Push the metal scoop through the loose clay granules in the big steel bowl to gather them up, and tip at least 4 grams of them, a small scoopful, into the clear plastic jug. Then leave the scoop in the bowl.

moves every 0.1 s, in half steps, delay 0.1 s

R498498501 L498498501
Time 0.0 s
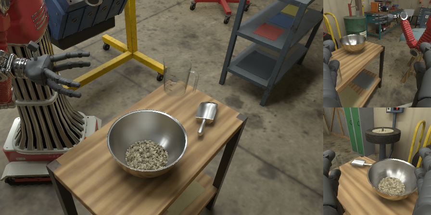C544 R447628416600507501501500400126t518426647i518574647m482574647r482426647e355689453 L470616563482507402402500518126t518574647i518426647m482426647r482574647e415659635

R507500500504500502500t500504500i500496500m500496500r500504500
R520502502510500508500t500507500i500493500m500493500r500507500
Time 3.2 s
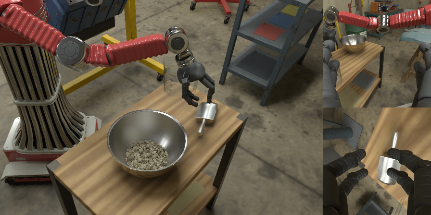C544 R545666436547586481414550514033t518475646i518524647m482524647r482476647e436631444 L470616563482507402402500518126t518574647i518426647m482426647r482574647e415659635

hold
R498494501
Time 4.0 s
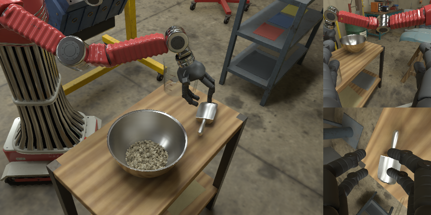C544 R545666436547586481414550514033t518475646i518524647m482524647r482476647e436631444 L470617563482507402402500518126t518574647i518426647m482426647r482574647e415659635

R497534499e499522482 L498534501e501532513
R499550498e500534479 L500548500e501546513
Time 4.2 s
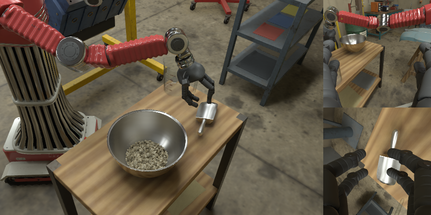C544 R545670436547586481414550514033t518475646i518524647m482524647r482476647e436633443 L470621564482507402402500518126t518574647i518426647m482426647r482574647e415662637

R500552500e500538484 L500550500e499548510
R497544499e501538486 L497544499e500546507
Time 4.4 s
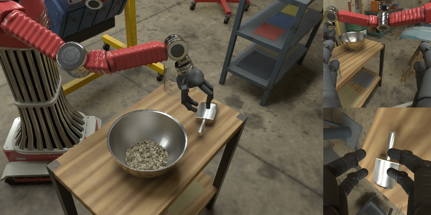C544 R545676436547586481414549514033t518475646i518524647m482524647r482476647e436637441 L471626563482507402402500518126t518574647i518426647m482426647r482574647e415667638

R498492501e501500502 L497496502
L498502504
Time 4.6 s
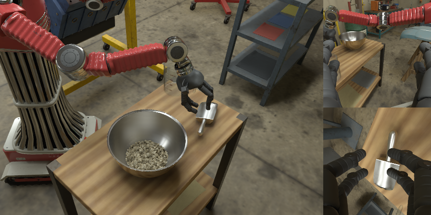C544 R545674436548586481415551514033t518475646i518524647m482524647r482476647e436636440 L470625564482507402402501518126t518574647i518426647m482426647r482574647e415666637

hold
hold
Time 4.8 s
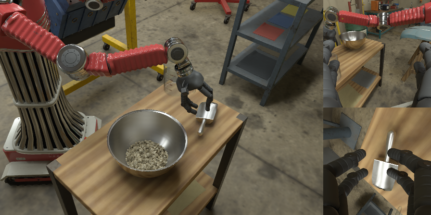C544 R545676436547586481414550514033t518475646i518524647m482524647r482476647e436637441 L471626563482507402402500518126t518574647i518426647m482426647r482574647e415667637

hold
L497484502
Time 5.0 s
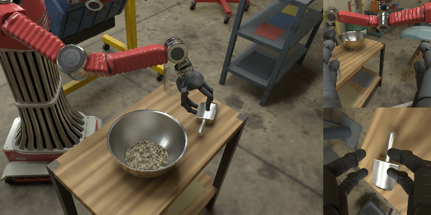C544 R545675436547586481414550514033t518475646i518524647m482524647r482476647e436637441 L471626563482507402402500518126t518574647i518426647m482426647r482574647e415667637

L497466502
L497444499
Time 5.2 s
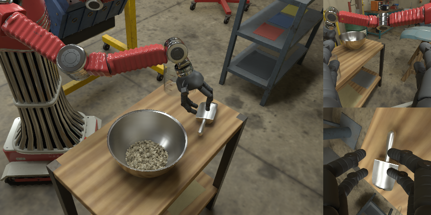C544 R545675436547586481414550514033t518475646i518524647m482524647r482476647e436637441 L471624564482507402402500518126t518574647i518426647m482426647r482574647e415666637

L499432498
L497424499
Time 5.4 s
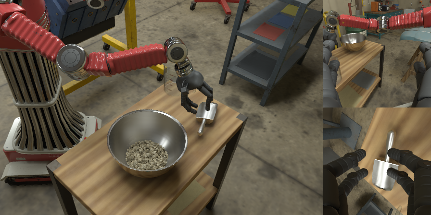C544 R545675436547586481414550514033t518475646i518524647m482524647r482476647e436637441 L471616563482507402402500518126t518574647i518426647m482426647r482574647e419662638

L498426501
L497442499
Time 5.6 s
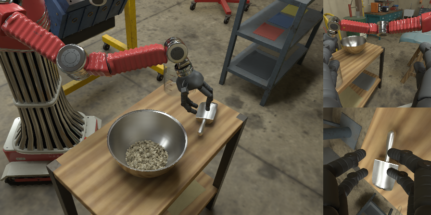C544 R545675436547586481414550514033t518475646i518524647m482524647r482476647e436637441 L471609564482507402402500518126t518574647i518426647m482426647r482574647e422658638

L497456499
L497478499
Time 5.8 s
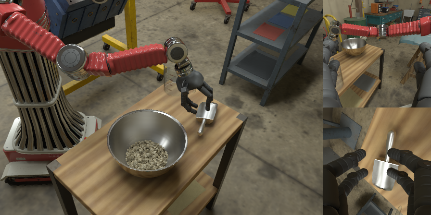C544 R545675436547586481414550514033t518475646i518524647m482524647r482476647e436637441 L471605563482507402402500518126t518574647i518426647m482426647r482574647e423656638

hold
hold
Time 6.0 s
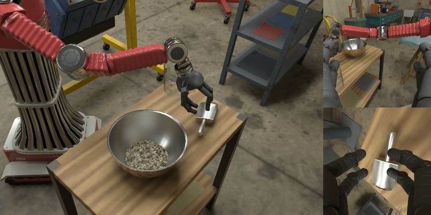C544 R545675436547586481414550514033t518475646i518524647m482524647r482476647e436637441 L471603563482507402402500518126t518574647i518426647m482426647r482574647e424655637

hold
hold
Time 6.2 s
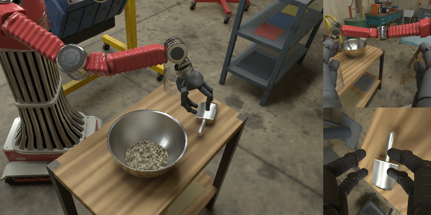C544 R545675436547586481414550514033t518475646i518524647m482524647r482476647e436637441 L471603563482507402402500518126t518574647i518426647m482426647r482574647e424655637

L496496500
L496494500
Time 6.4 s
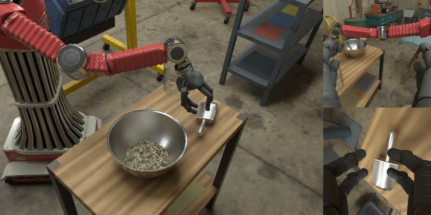C544 R545675436547586481414550514033t518475646i518524647m482524647r482476647e436637441 L471603563482507402402500518126t518574647i518426647m482426647r482574647e423655637

hold
hold
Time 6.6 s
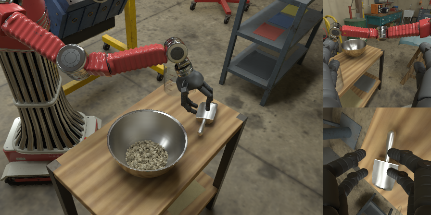C544 R545675436547586481414550514033t518475646i518524647m482524647r482476647e436637441 L470603563482507402402500518126t518574647i518426647m482426647r482574647e424655638

hold
R498514501500504500500
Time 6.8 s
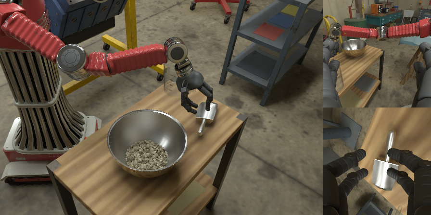C544 R545675436547586481414550514033t518475646i518524647m482524647r482476647e436637441 L470603563482507402402500518126t518574647i518426647m482426647r482574647e424655638

R498532501500506500500
R498552501500510500500
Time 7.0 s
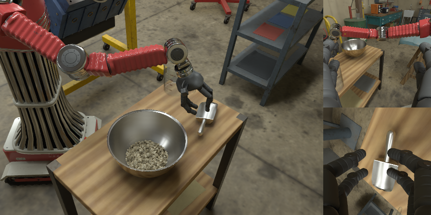C544 R545678436547586480415550516033t518475646i518524647m482524647r482476647e436637441 L470603563482507402402500518126t518574647i518426647m482426647r482574647e424655638

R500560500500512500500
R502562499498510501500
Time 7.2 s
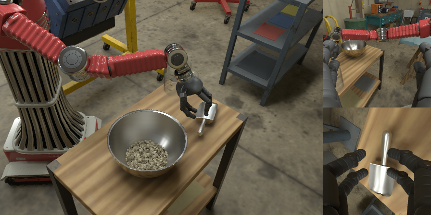C544 R545686436545586478415549520033t518475646i518524647m482524647r482476647e436640444 L470603563482507402402500518126t518574647i518426647m482426647r482574647e424655638

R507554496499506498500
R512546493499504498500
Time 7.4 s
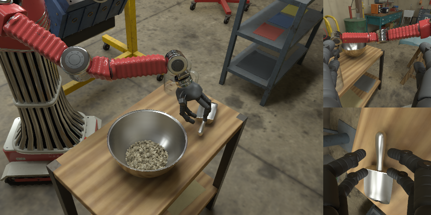C544 R546692436545586476416550522033t518475646i518524647m482524647r482476647e437642446 L470603563482507402402500518126t518574647i518426647m482426647r482574647e424655638

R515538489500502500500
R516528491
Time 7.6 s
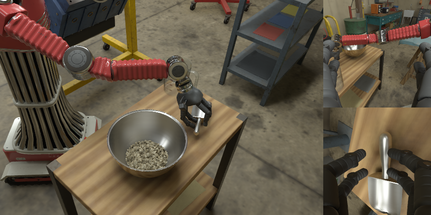C544 R547696435544586476416549522033t518475646i518524647m482524647r482476647e439641450 L470603563482507402402500518126t518574647i518426647m482426647r482574647e424655638

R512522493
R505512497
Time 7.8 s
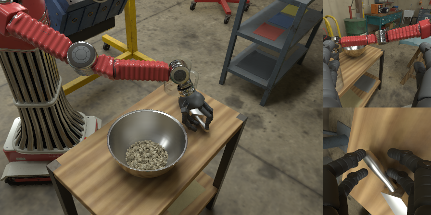C544 R549699434544586476416549522033t518475646i518524647m482524647r482476647e440640452 L471603563482507402402500518126t518574647i518426647m482426647r482574647e424655638

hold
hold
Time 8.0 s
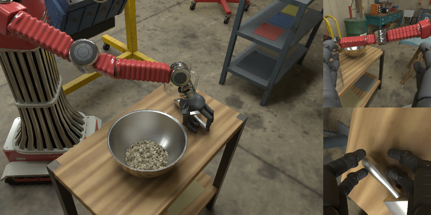C544 R549700434545586476416549522033t518475646i518524647m482524647r482476647e441639454 L470603563482507402402500518126t518574647i518426647m482426647r482574647e424655638

R496490498500494500500
R494482497500488500500
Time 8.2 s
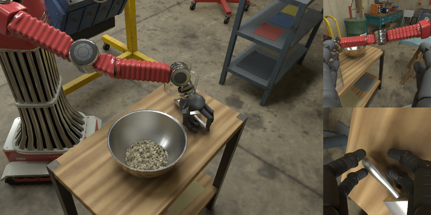C544 R549700434545586476416550522033t518475646i518524647m482524647r482476647e441639454 L470603563482507402402500518126t518574647i518426647m482426647r482574647e424655638

R490476494498482501500
R488474495498478501500
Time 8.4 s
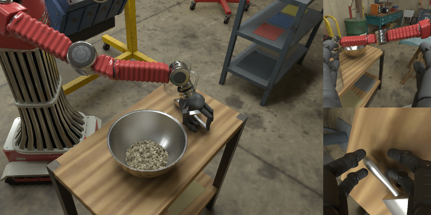C544 R548697433546586479414549516033t518475646i518524647m482524647r482476647e439640450 L470603563482507402402500518126t518574647i518426647m482426647r482574647e424655638

R490480499499476503500
R495488503499474503500
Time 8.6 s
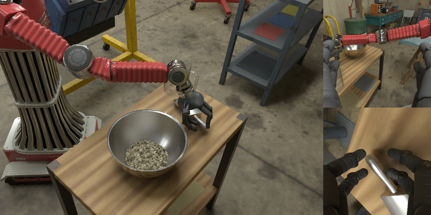C544 R547695433547587483413549508033t518475646i518524647m482524647r482476647e438641447 L470603563482507402402500518126t518574647i518426647m482426647r482574647e424655638

R497490506499472503500
R499494510499470503500
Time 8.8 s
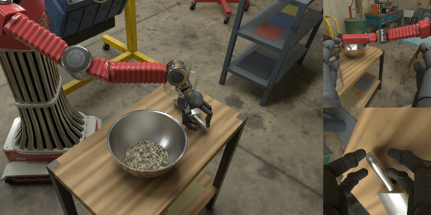C544 R547695434547587487412548499033t518475646i518524647m482524647r482476647e437641446 L471603563482507402402500518126t518574647i518426647m482426647r482574647e424655638

R499496510499470503500
R501496509501470502500
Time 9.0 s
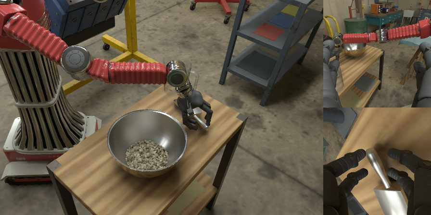C544 R547695435548588492412547489033t518475646i518524647m482524647r482476647e437640445 L470603563482507402402500518126t518574647i518426647m482426647r482574647e424655638

R499496510501470502500
R499498510498470501500
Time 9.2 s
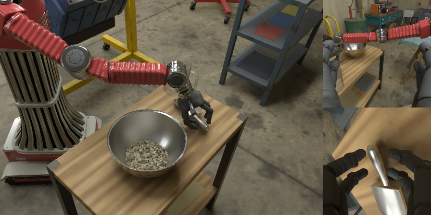C544 R548695436548588496413546482033t518475646i518524647m482524647r482476647e437640445 L470603563482507402402500518126t518574647i518426647m482426647r482574647e424655638

R501506513498474501500
R504514514499478503500
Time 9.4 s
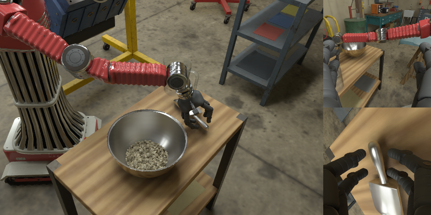C544 R548695437548588501416546472033t518475646i518524647m482524647r482476647e438639446 L470603563482507402402500518126t518574647i518426647m482426647r482574647e424655638

R506520518499482503500
R504518514498486501500
